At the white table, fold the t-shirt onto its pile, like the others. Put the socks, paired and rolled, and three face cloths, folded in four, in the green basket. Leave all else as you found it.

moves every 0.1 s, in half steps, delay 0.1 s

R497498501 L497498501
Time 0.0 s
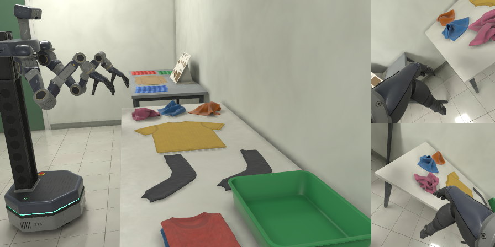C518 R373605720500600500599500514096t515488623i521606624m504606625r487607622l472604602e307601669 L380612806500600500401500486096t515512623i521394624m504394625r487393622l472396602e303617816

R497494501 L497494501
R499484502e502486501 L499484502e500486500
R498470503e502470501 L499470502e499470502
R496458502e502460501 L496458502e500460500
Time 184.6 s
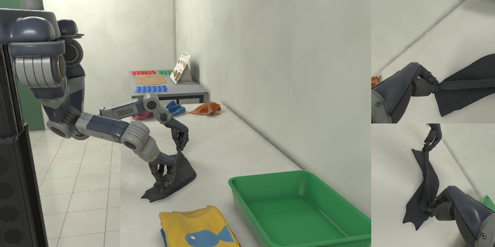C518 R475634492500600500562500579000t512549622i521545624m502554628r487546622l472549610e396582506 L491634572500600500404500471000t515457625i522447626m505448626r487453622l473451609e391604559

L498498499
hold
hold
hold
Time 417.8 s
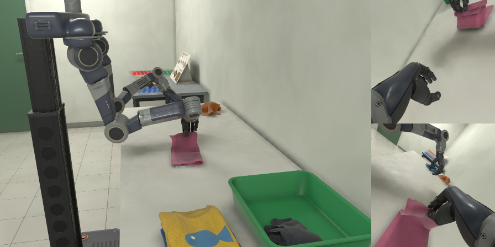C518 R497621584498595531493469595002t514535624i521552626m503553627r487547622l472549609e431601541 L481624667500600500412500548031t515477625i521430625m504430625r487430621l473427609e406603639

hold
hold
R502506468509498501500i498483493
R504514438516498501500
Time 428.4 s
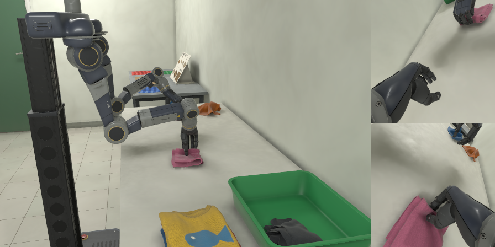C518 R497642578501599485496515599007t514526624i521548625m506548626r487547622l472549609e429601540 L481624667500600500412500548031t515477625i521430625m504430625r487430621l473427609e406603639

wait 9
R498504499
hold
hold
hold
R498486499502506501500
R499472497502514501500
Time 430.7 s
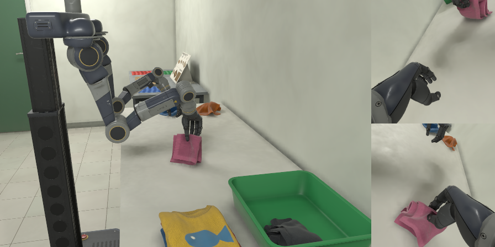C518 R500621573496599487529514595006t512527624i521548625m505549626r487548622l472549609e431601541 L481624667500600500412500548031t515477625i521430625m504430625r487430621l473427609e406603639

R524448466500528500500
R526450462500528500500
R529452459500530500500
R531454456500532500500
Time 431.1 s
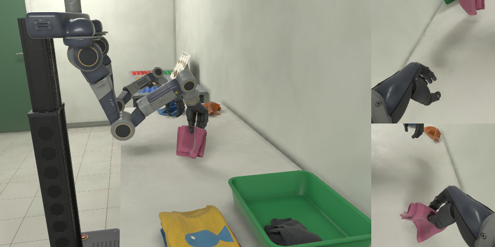C518 R506610566494599488549513586006t511527624i521548625m505549626r487548622l472549609e436599543 L481624667500600500412500548031t515477625i521430625m504430625r487430621l473427609e406603639

R533458455500530500500
R536462452500530500500
R535466449500532500500
R538470448498530499500
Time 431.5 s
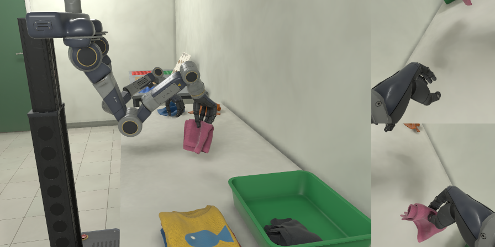C518 R513602557491599490566513574006t510527624i521547625m505549626r487548622l472549609e444595544 L481624667500600500412500548031t515477625i521430625m504430625r487430621l473427609e406603639

R538472448498530499500e536478506
R538474448500530500500
R537478450500528500500
R535482449498528499500
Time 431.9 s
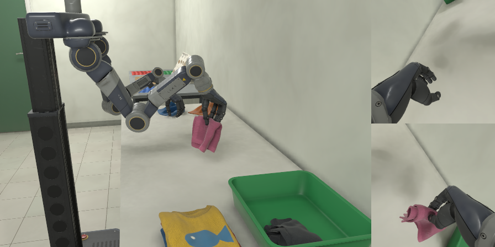C518 R523595544489599493583513555006t509527624i521547624m505549627r487548622l472549609e451591544 L481624667500600500412500548031t515477625i521430625m504430625r487430621l473427609e406603639

R534484450500528500500
R533486452500526500500
R531488456498524499500
R529490459498522499500
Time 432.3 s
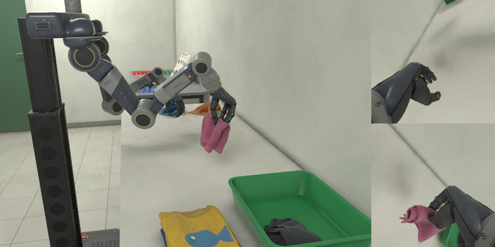C518 R530593534487599495591514539006t508527624i521547624m505549627r487549622l472549609e458587542 L481624667500600500412500548031t515477625i521430625m504430625r487430621l473427609e406603639

R527492461501520498500
R525492464501520498500
R520494468498518499500
R517494473498514499500
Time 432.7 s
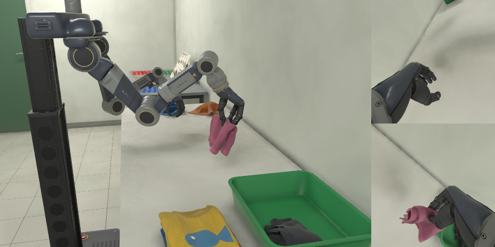C518 R537591525487599498597513522006t508527623i521547624m505550627r487549623l472549609e462583540 L481624667500600500412500548031t515477625i521430625m504430625r487430621l473427609e406603639

R510496485500508500500
R502498497500504500500i498487494
hold
hold
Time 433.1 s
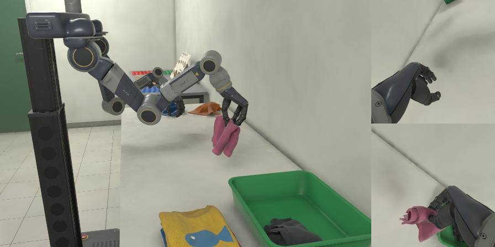C518 R539590522487599498598513517006t507527623i521546624m505550627r487549623l472549609e464582539 L481624667500600500412500548031t515477625i521430625m504430625r487430621l473427609e406603639

Rt510529491
hold
hold
R497498501
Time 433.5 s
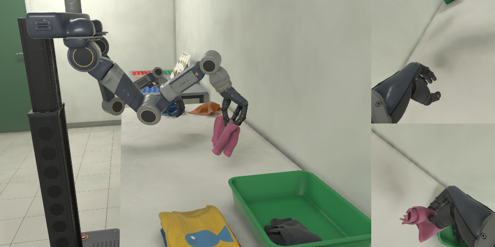C518 R539590522487599498598513517006t507527624i521546624m505550627r487549623l472549609e464582539 L481624667500600500412500548031t515477625i521430625m504430625r487430621l473427609e406603639

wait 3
B500499500
B500493500
B500482500
B499469500
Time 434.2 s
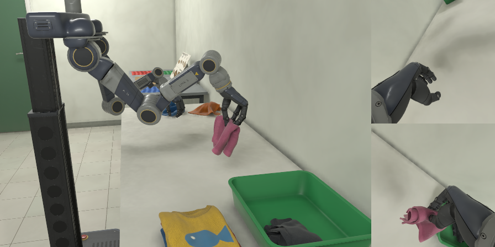C518 R539590522487599498598513517006t507527624i521546624m505550627r487549623l472549609e464582538 L481624667500600500412500548031t515477625i521430625m504430625r487430621l473427609e406603638

B499458500
R499502487 B499449500
B499443500
B499440501
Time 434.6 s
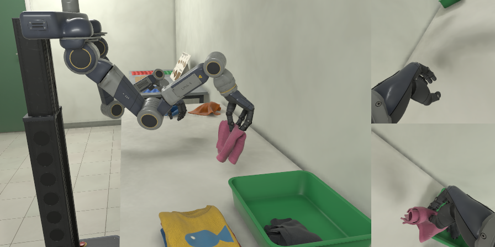C518 R542590504487599498598513517006t507527624i521546624m505550627r487549623l472549609e467582521 L484624649500600500412500548031t515477625i521430625m504430625r487430621l473427609e408603621

B499441501
B499444500
B499450500
B499458500
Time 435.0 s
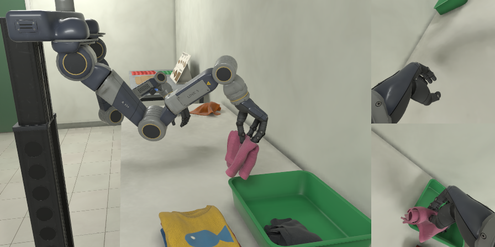C518 R546591478487599498598513517006t507527624i521546624m505550627r487549623l472549609e471582495 L488624622500600500412500548031t515477625i521430625m504430625r487430621l473427609e413603595

B499468500
B500479500
hold
hold
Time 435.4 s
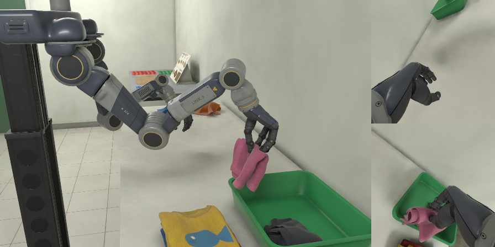C518 R549591463487599498598513517006t507527624i521546624m505550627r487549623l472549609e474582480 L491624607500600500412500548031t515477625i521430625m504430625r487430621l473427609e415603580

hold
hold
hold
hold
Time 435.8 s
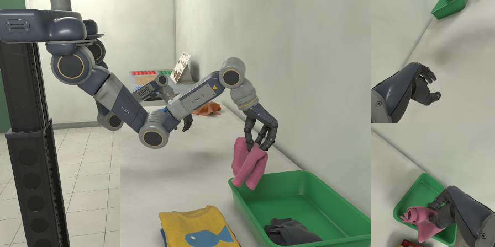C518 R549590465487599498598513517006t507527624i521546624m505550627r487549623l472549609e474582480 L490624609500600499412500548031t515477625i521430625m504430625r487430621l473427609e415603580

hold
hold
hold
hold
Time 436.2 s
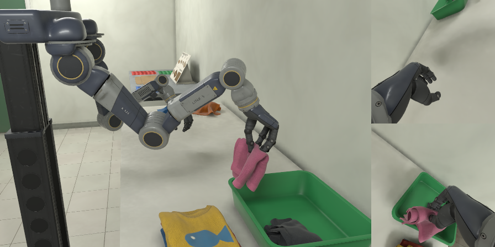C518 R549591463487599498598513517006t507527624i521546624m505550627r487549623l472549609e474582480 L491624608500600500412500548031t515477625i521430625m504430625r487430621l473427609e415603580

hold
R512522500500502504500
R526546500497502508500
R531554500498502511500
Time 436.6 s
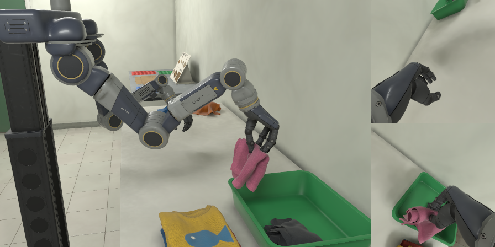C518 R549591464487599498598513517006t507527624i521546624m505550627r487549623l472549609e474582480 L491624608500600500412500548031t515477625i521430625m504430625r487430621l473427609e415603580

R529552502499502509500
R523552501497502508500t510530491
R519554500497502508500
R519554503498502506500
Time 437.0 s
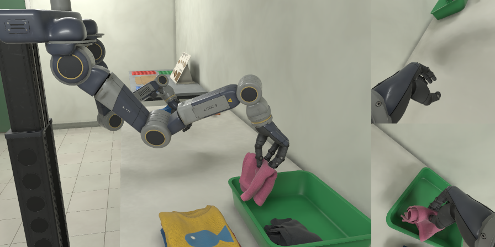C518 R556605464478597497596522515006t507527624i521546624m505550627r487549623l472549609e476580479 L491624608500600500412500548031t515477625i521430625m504430625r487430621l473427609e415603580

R519554503498500506500t510530490
R524552503500500504500
R528548504
R530546505
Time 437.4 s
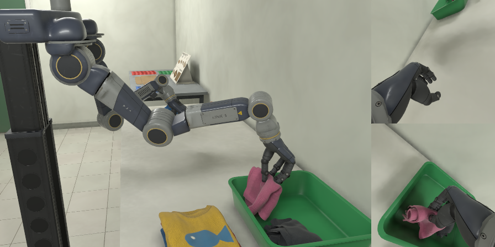C518 R561617465473596496595528515006t507527624i521546624m505550627r487549623l472549609e478578477 L491624608500600500412500548031t515477625i521430625m504430625r487430621l473427609e415603580

R528544504
R516526501
R502508501
R497498501
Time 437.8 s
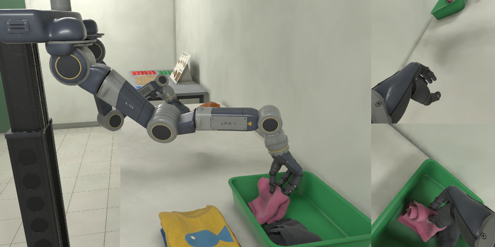C518 R567626465473596496595528515006t507527624i521546624m505550627r487549623l472549609e481574474 L491624608500600500412500548031t515477625i521430625m504430625r487430621l473427609e415603580

hold
hold
hold
R512514503500500496500
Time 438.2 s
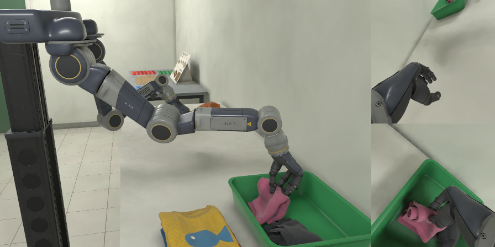C518 R567626466473596496595527515006t507527624i521546624m505550627r487549623l472549609e481575475 L491624608500600500412500548031t515477625i521430625m504430625r487430621l473427609e415603580

R525528506500500488500
R528534508501500487500
R528534508501500487500
R525526506501500487500
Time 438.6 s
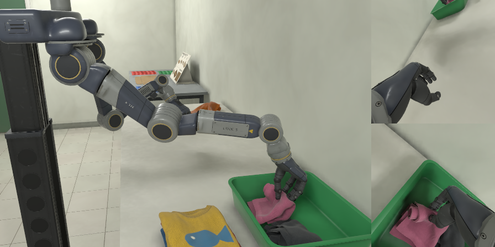C518 R573633467480598497597520516006t507527624i521546624m505550627r487549623l472549609e482574474 L491624608500600500412500548031t515477625i521430625m504430625r487430621l473427609e415603580

R517522504503500488500
R514520504503502488500
R514518504500502488500
R508512503500500493500
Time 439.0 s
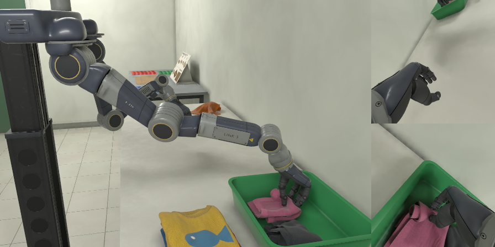C518 R578638468489599498598511515006t507528624i521546624m505550627r487549623l472549609e482573472 L491624608500600500412500548031t515477625i521430625m504430625r487430621l473427609e415603580

hold
hold
Rt510529491
R497498501501500498500t509520494i499497498m499498496r500505500l498506501
Rt508504499i500514502m498513500r500514500l498515501
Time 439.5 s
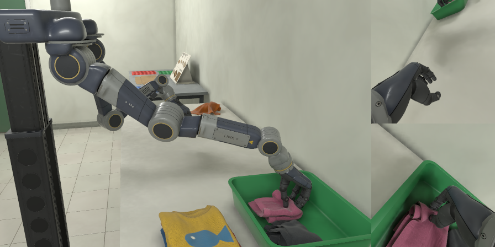C518 R579639468491600498598509515006t507528624i521546624m505550627r487549623l472549609e483573472 L491624608500600500412500548031t515477625i521430625m504430625r487430621l473427609e415603580

Rt508492501i500523502m499521499r500521500l500525500
R498500499t507488501i499524500m500516499r501522499l501519500
R500498500t504487501i499519498m500514498r501512499l501511499
R500494500501500498500t502490500i500508499m500506499r500505499l501506499
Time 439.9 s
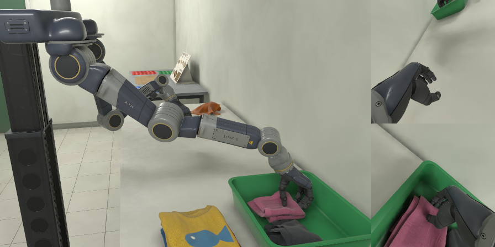C518 R579639469491600499598509516030t515524624i521568626m504569626r487570623l471572610e482573472 L491624608500600500412500548031t515477625i521430625m504430625r487430621l473427609e415603580

R498492499500500496500i500501500
R498492499
R500490500499500497500t500499500
R502490501500500496500t499503500
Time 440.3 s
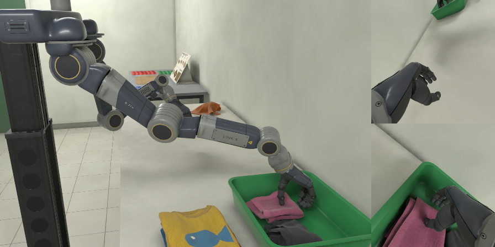C518 R580638469493600499599507516046t517514624i521576626m504575625r487575622l472578609e482573472 L491624608500600500412500548031t515477625i521430625m504430625r487430621l473427609e415603580

R499492502t499504500
R498494499t499504500
R498496499t499502500
hold
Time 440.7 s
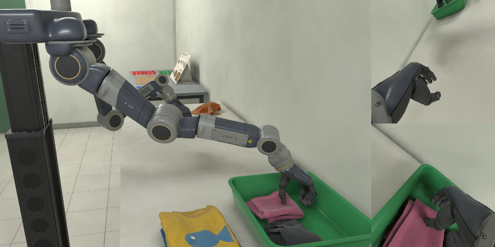C518 R581637469495600499599505516043t516517624i521575626m504575625r487575622l472578609e482574473 L491624608500600500412500548031t515477625i521430625m504430625r487430621l473427609e415603580

hold
R496478500t500505500i500494500m500495500r500494500l500495500
R493456500501498498500
R485444502t500505500m500495500l500495500
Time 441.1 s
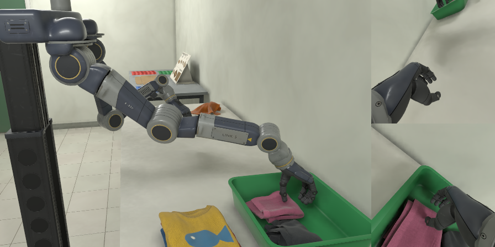C518 R581634469495600499599505516037t515520624i521572626m504573625r487572622l472575609e481574473 L491624608500600500412500548031t515477625i521430625m504430625r487430621l473427609e415603580

R479438503501496498500m500499500
R471434505t501510498i500494499m500498500
R462432507500496500500t500502500i500498500m500499500e483516523
R451436507500496500500t500499500i500501500e478520524
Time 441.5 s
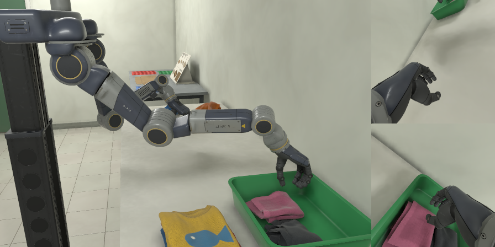C518 R576620470497600500598503518025t516528624i521566625m504569625r487569622l472572609e478578477 L491624608500600500412500548031t515477625i521430625m504430625r487430621l473427609e415603580

R441438507501496498500t499496501
R433444512501496498500
R427452515500496500500
R423460517500494500500
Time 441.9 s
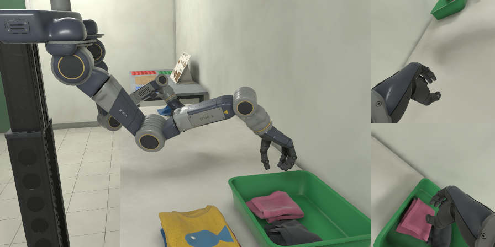C518 R563607472499600500598501521029t515525624i521569625m504569625r487569622l472572609e471584481 L491624608500600500412500548031t515477625i521430625m504430625r487430621l473427609e415603580

R422466519
R422476519502496501500
R423482520502496501500
R429488519502496501500
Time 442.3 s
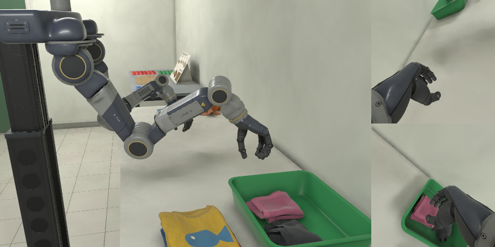C518 R546600476500600500597500525029t515525625i521569625m504569625r487569622l472572609e461591483 L491624608500600500412500548031t515477625i521430625m504430625r487430621l473427609e415603580

R436492519500496500500
R444496517
R454498513502498501500
R474500507
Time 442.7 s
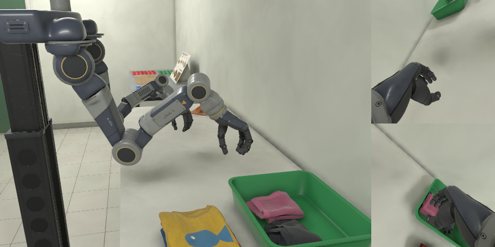C518 R532598480501600500596500527029t515525625i521569625m504569625r487569622l472572609e452597483 L491624608500600500412500548031t515477625i521430625m504430625r487430621l473427609e415603580

hold
R498500499
hold
hold
